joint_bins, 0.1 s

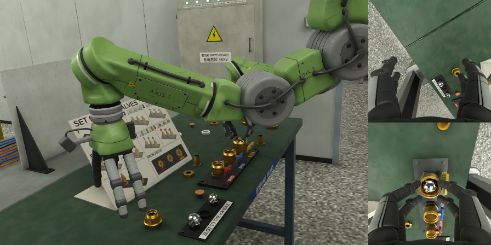R joints 15 -23 54 68 138 121 -56, 427 -289 88, 0 0 -100, -100 1 0, 33, tips 19 -25 146, 18 24 146, -18 24 146, -18 -24 146. L joints 35 -15 67 62 118 151 -128, 414 433 215, 0 0 -100, 86 -51 0, 126, tips 18 74 147, 18 -74 147, -18 -74 147, -18 74 147. Torso joints 847. Base. Camera -11 891 532, 48 -83 -29, -88 -48 -8

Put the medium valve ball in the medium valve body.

128 127 130 128 126 131 126 68 128 128 128 128 128 128 128 128 128 128 128 128 128 128 128 128 128 128 128 255 128 128 128 128 128 128 128 128 128 128 128 128 128 128 128 128
